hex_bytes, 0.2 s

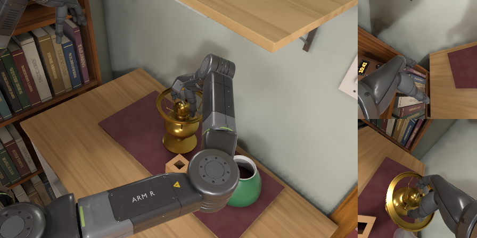R 53 662 702, 0 100 0, -52 0 85, 76, tips 15 1 124, 24 92 125, 6 92 125, -10 40 66, -21 40 59. L -293 499 831, 0 100 0, -38 0 -93, 96, tips 15 12 123, 21 -106 124, 4 -106 125, -13 -107 122, -28 -104 102. Base. Camera 850, 4 72 69, 100 -5 0

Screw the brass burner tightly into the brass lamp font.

81180E7F77FC7F79415977FE87080180179180080178A800800800800800800800800800800800800800000800800800800800800800800800800800800800800800800800800
